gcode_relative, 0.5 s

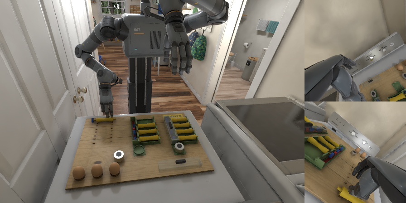R 375 -272 1002, 15 1 -99, 98 -10 15, 30, tips 17 24 123, 26 70 125, 6 70 125, -13 40 67. L 605 -37 1359, 0 0 -100, -100 0 0, 96, tips 17 13 122, 29 -106 123, 6 -107 125, -18 -107 121. Base. Camera 1093 -257 1546, -80 25 -55, 27 96 5

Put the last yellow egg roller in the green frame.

T1 G91 G1 X-14.4 Y-29.3 Z-11.8 A-0.5 B-2.4 C-0.4 S29.8
